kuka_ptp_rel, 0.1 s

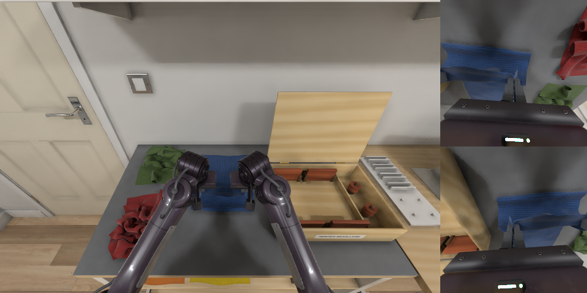R joints 13 -1 -17 105 -18 -100 35, 527 -89 904, 32 0 -95, 1 100 0, 2. L joints 15 2 -27 104 3 -99 23, 528 68 904, 32 -1 -95, 1 100 0, 2. Torso joints 746. Base. Head 0 42. Camera 139 0 1463, 74 0 -67, 0 -100 0

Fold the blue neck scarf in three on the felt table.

R: PTP_REL {A1 -0.90, A2 -0.27, A3 0.22, A4 0.61, A5 0.04, A6 -0.55, A7 -0.33}
R: GRIP(0.7)
L: PTP_REL {A1 -0.77, A2 0.00, A3 0.05, A4 0.54, A5 0.04, A6 -0.57, A7 -0.09}
L: GRIP(0.6)
